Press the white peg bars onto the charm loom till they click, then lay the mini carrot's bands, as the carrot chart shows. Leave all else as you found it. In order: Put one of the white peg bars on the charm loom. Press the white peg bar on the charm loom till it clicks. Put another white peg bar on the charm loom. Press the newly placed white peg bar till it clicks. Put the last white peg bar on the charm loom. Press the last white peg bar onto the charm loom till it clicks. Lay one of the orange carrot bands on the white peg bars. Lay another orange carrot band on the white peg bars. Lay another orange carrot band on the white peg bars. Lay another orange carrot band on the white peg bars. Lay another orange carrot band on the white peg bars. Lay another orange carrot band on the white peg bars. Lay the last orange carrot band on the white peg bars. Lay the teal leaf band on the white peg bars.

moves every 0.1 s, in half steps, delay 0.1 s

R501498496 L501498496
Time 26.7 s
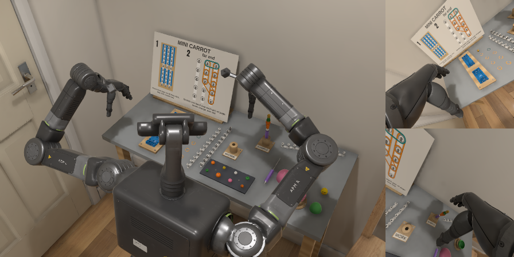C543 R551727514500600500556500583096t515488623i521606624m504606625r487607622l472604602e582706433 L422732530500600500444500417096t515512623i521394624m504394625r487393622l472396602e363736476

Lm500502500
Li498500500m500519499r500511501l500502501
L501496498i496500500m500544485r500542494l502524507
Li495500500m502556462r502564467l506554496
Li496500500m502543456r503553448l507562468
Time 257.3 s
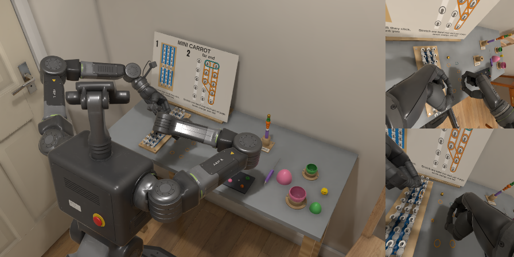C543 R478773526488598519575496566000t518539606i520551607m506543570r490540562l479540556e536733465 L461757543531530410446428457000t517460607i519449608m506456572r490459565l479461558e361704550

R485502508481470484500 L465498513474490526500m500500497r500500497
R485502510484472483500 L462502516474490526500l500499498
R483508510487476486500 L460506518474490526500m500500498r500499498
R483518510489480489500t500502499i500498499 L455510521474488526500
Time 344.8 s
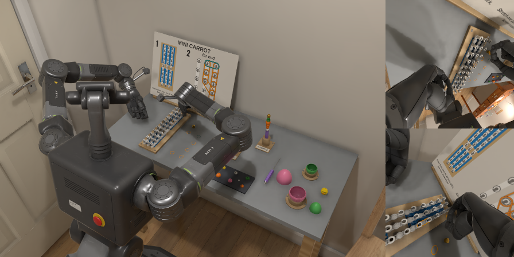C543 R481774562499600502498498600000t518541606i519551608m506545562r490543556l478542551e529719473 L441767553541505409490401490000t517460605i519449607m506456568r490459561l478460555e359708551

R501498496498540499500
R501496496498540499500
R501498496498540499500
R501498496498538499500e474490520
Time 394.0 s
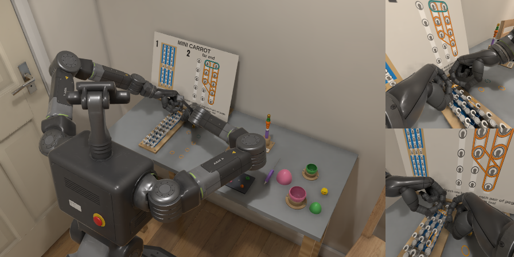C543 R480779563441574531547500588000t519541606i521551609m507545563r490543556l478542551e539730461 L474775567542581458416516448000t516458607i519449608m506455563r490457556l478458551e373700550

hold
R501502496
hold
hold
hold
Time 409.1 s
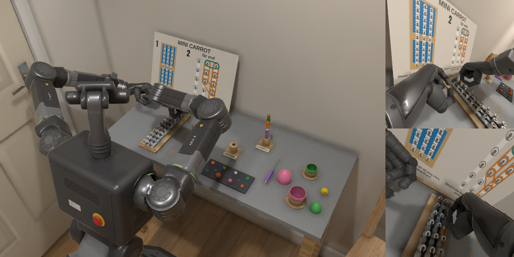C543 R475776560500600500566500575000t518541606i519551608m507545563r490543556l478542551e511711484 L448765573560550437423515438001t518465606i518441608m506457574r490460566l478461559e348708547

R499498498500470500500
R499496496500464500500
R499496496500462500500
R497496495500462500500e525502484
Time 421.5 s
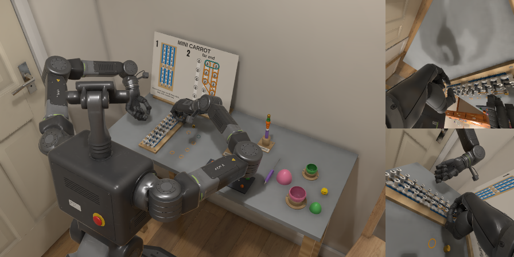C543 R475777556475595519424469557000t518542606i520551608m507545563r490543556l478542551e536741463 L443770556565528429551415513001t518465606i518441608m506457574r490460566l478461559e363705551

hold
hold
R502500492501508502500
R504500493502516507500e515500483
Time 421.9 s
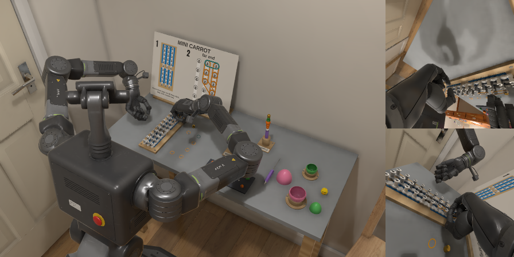C543 R475777556475595519424469557000t518542606i520551608m507545563r490543556l478542551e536741463 L443770556565528429551415513001t518465606i518441608m506457574r490460566l478461559e363705551

R506502493505526512500e520500474
R506504493506532514500e523496471
R506504493506536516500
R506504493506536516500i502488492
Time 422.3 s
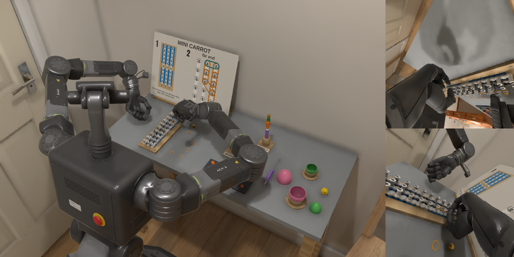C543 R476778556472592528439461568000t518542606i520551608m507545563r490543556l478542551e540741458 L443770556565528429551415513001t518465606i518441608m506457574r490460566l478461559e363705551

R504502493503536518500
R502504492502536517500e510504480
R500504494497536518500e501546482
R504504495493536519500
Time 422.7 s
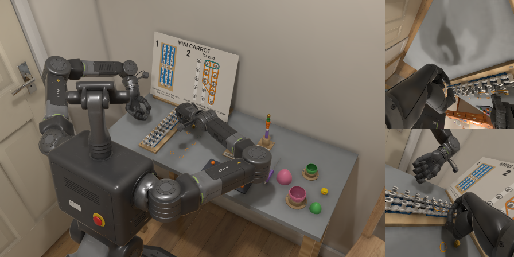C543 R476778556469588536462453580000t518542606i519551609m507545563r490543556l478542551e543738454 L443770556565528429551415513001t518465606i518441608m506457574r490460566l478461559e363705551

R505504497490536520500
R504502499490536520500
R502504499491538518500
R505502497491538518500
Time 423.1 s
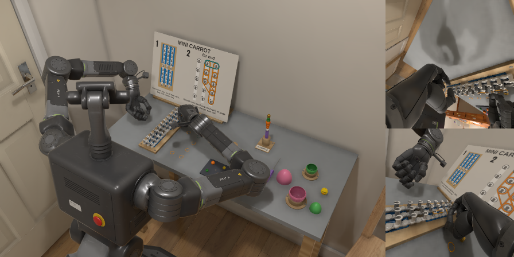C543 R476779556466586539488455589000t518542606i519551609m507545563r490543556l478542551e541752451 L443770556565528429551415513001t518465606i518441608m506457574r490460566l478461559e363705551

R505502497490536520500
R504502499488532522500
R504504499487532523500
R502502499485532525500
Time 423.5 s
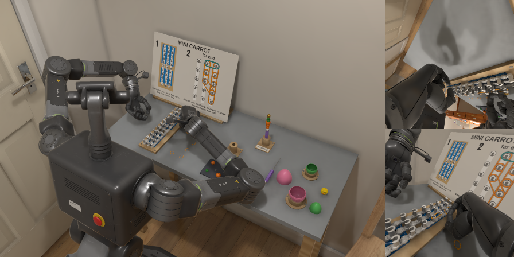C543 R477779557464584540514463592000t518542606i519551609m507545563r490543556l478542551e537762451 L443770556565528429551415513001t518465606i518441608m506457574r490460566l478461559e363705551

R502502499485530525500
R502500501487530525500
R502502501487530525500
R502500499487528523500
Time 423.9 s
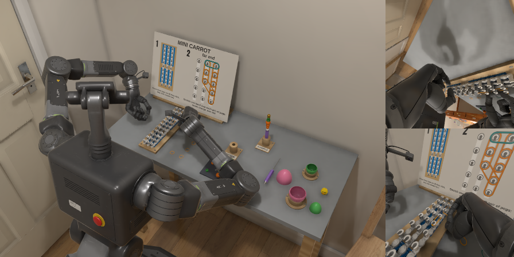C543 R477780557457581540538476589000t518542606i519551609m507545563r490543556l478542551e532767452 L443770556565528429551415513001t518465606i518441608m506457574r490460566l478461559e364705551

R502500499488524520500t501507496i502491494e487506511
R502500499491518516500t500504498i501494496r500500499
R501498498495510509500
hold
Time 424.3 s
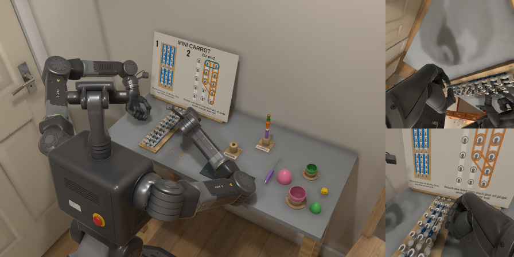C543 R477780558453578541554489584000t518541606i519551609m507545563r490543556l478542551e530769454 L443770556565528429551415513001t518465606i518441608m506457574r490460566l478461559e364705551

Rt501505497i502493495
hold
Rt501506496
Rt501507496i502491494
Rt501508495i502490493
Rt501509495
Rt501508495
Rt501507496i502491494
Rt500505497i501493495
Rt500504498i501494496
Rt500505497
Rt500505498
hold
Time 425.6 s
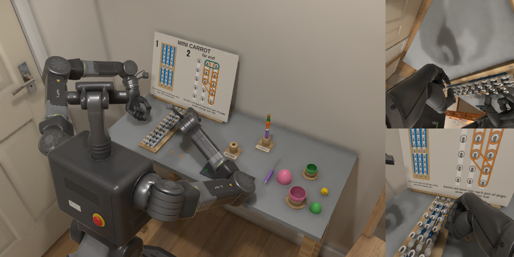C543 R477780558453578541554489583000t518541606i519550608m507545563r490543555l478542551e529769454 L443770556565528429551415513001t518465606i518441608m506457574r490460566l478461559e364705551

Rt501506497i502493495
Rt501507496i502492494
Rt501505497i502493495
Rt501507496i502492494
hold
Rt501508495i502491493
Rt501509495i502490493
Rt501508496i502491494
Rt501508495i502490493
Rt500505497i501493495
Rt500504498i501494496
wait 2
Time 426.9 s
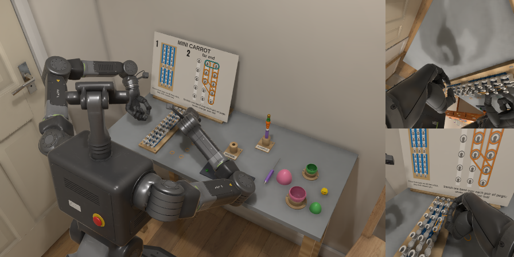C543 R477780558453578541554489583000t518541606i520550608m507545563r490543555l478542551e529769454 L443770556565528429551415513001t518465606i518441608m506457574r490460566l478461559e364705551

hold
hold
hold
Rt501506497i502493495
Rt500505498i501494496
hold
Rt501506497i502493495
hold
Rt500505498i501494496
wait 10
Re512484503
Re527456507
Rt501505497i502493495e537432508
Rt501506496i502492494e535424510
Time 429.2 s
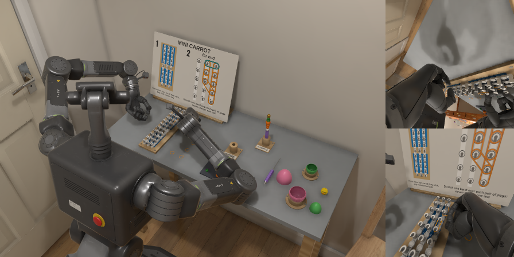C543 R477781558453578541554489583000t518541606i519551609m507545563r490543555l478542551e531766455 L443770556565528429551415513001t518465606i518441608m506457574r490460566l478461559e364705551

R501496496t501507496i502491494e530424510
Rt501508495i502490493e523424513
Rt501510494i502490492e519424514
Ri502489492e515422514
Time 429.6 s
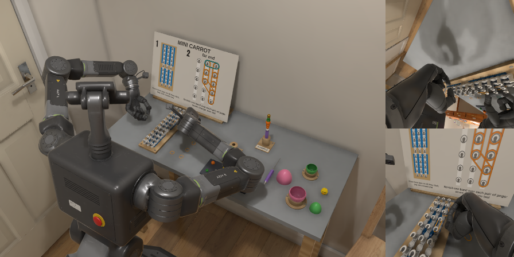C543 R477780558453578541554489583000t518541606i519550608m507545563r490543555l478542551e538751457 L443770556565528429551415513001t518465606i518441608m506457574r490460566l478461559e363705551

Re508422515
Re503438511
Ri502489492
hold
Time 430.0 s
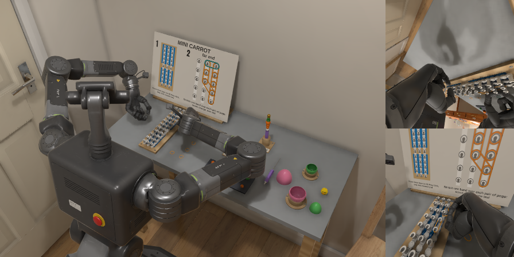C543 R477780558453578541554489583000t518541606i520550608m507545563r490543555l478542551e540737459 L443770556565528429551415513001t518465606i518441608m506457574r490460566l478461559e363705551

Rt500507496i501492494
Rt500504498i501494496
hold
R501498496
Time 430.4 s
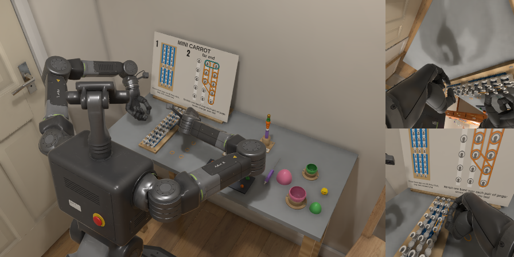C543 R477780558453578541554489583000t518541606i520550608m507545563r490543555l478542551e540736460 L443770556565528429551415513001t518465606i518441608m506457574r490460566l478461559e364705551

hold
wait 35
R501494498
R502492501498500501500
R501490502
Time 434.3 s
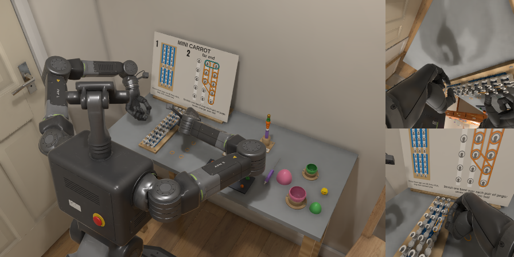C543 R477780558453578541554489583000t518541606i519550608m507545563r490543555l478542551e540736460 L443770556565528429551415513001t518465606i518441608m506457574r490460566l478461559e364705551

R501492502498500501500
R500494500
hold
hold
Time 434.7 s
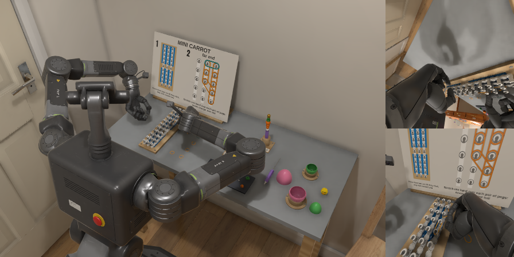C543 R477779558452579539554491584000t518541606i519550608m507545563r490543555l478542551e539735460 L443770556565528429551415513001t518465606i518441608m506457574r490460566l478461559e364705551

hold
hold
R503496497
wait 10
R502496499500502500500r500500501
R502496501500504500500t500501498i500499497m500499503r500499503l501499502
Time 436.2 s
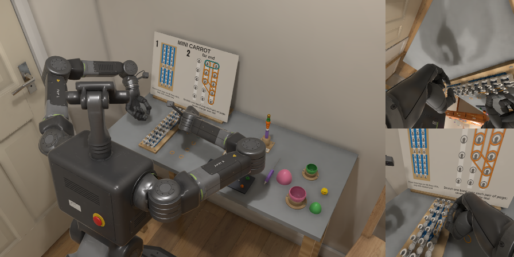C543 R477779558452579539554491584000t518541606i519550608m507545563r490543555l478542551e539734460 L443770556565528429551415513001t518465606i518441608m506457574r490460566l478461559e364705551

R502498501500506500500t500497500i500505499m500499507r500499504l500499504
R502498501t500494500i499508499m500498509r500499506l501498507
R502498501502504501500t500494501i499508500m500500508r500499504l501498506
R504498501502506501500i499507501
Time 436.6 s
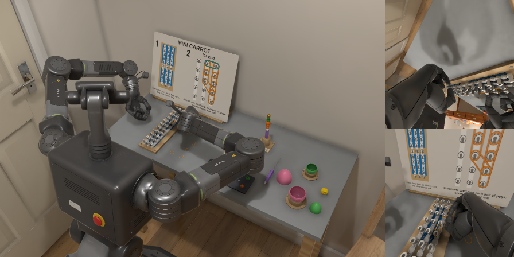C543 R477779559453579540557492582000t518537606i519555607m507543570r490542561l478540556e539735461 L443770556565528429551415513001t518465606i518441608m506457574r490460566l478461559e364705551

R502498501500506500500m500500502r500500502l500499502
R500498500500504500500i500501500m500500502r500500502l500500502
R500498500i500499500r500500502
R501500498500502500500r500500502
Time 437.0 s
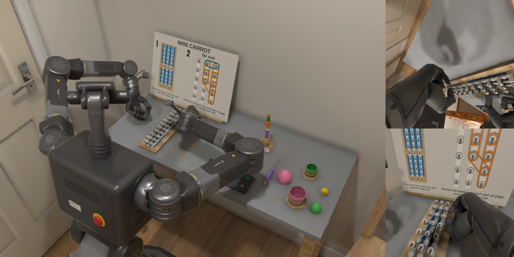C543 R478779560455578542560491580003t518535606i518561608m507543574r490541564l479539559e538735462 L443770556565528429551415513001t518465606i518441608m506457574r490460566l478461559e364705551

hold
Rr500499501
Rr500499501
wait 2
R501492496497494495500
R501486496493486490500
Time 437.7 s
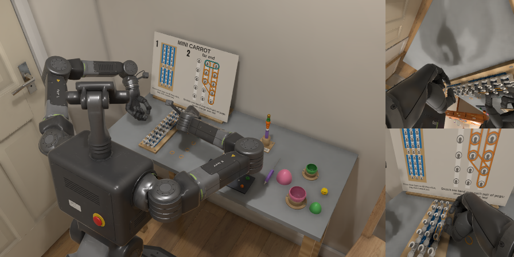C543 R478779560455579543560491579002t518534606i518560608m507543575r490540566l479539560e538736462 L443770556565528429551415513001t518465606i518441608m506457574r490460566l478461559e364705551

R504478495490478483500e500446506
R502478494491472479500e498440506
R500482492497466481500
R496488491503464482500
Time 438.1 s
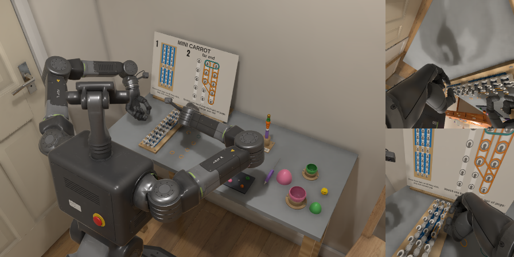C543 R478777559459585533548490587002t518534606i518560608m507543575r490540566l479539560e538727463 L443770556565528429551415513001t518465606i518441608m506457574r490460566l478461559e364705551

R497494489507462483500
R496494491509462484500
R496494491508462486500
R494494490508464486500e499464498
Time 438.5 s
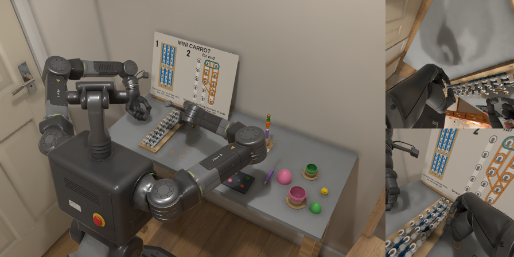C543 R477776557462589525523483596002t518534606i518560608m507543575r490540566l479539560e539722461 L443770556565528429551415513001t518465606i518441608m506457574r490460566l478461559e364705551

R494492490508464486500e493454502
R493494490507462483500e488448505
R493494490507462483500
R494494490509462484500e483454508
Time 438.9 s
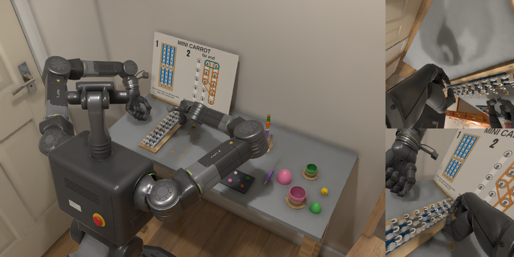C543 R476775556466592520496477597002t518534606i518560608m507543575r490540566l479539560e538714461 L443770556565528429551415513001t518465606i518441608m506457574r490460566l478461559e363705551

R494494490508462486500e493482504
R496494491508462486500
R495494488508462486500
R494494486509462484500
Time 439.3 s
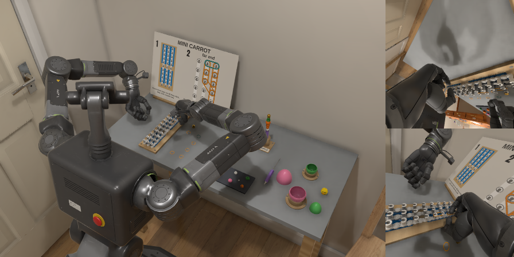C543 R475774554471594517469474591002t518534606i518560608m507543575r490540566l479539560e537710461 L443770556565528429551415513001t518465606i518441608m506457574r490460566l478461559e364705551

R493496488510462486500
R493498490511462489500
R494502490517464498500
R493506490521466506500
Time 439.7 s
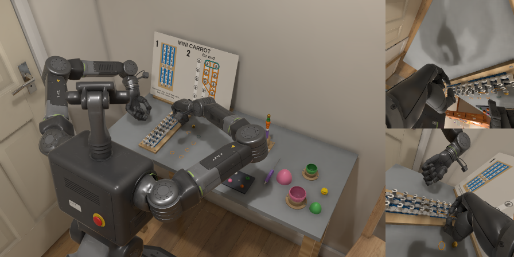C543 R474774552475596516444472578002t518534606i518560608m507543575r490540566l479539560e540722460 L443770556565528429551415513001t518465606i518441608m506457574r490460566l478461559e363705551

R494510490524470511500
R494508492523470513500
R496506493522474510500
R495504495516480509500
